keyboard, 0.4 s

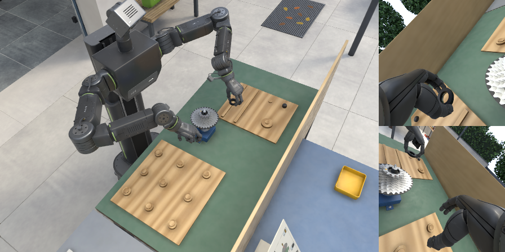R -48 1047 769, 0 100 0, 100 0 -4, 60, tips 12 3 105, 20 76 105, 5 76 105, -8 34 55, -18 33 50. L 164 1082 1012, 3 100 -1, -67 3 74, 33, tips 13 -16 104, 20 -61 105, 5 -62 105, -8 -35 47, -18 -35 43. Base. Camera 1259, -3 78 63, 100 4 0

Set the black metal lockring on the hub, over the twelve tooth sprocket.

R> x1 L> a70 r30 s26 e3 x15
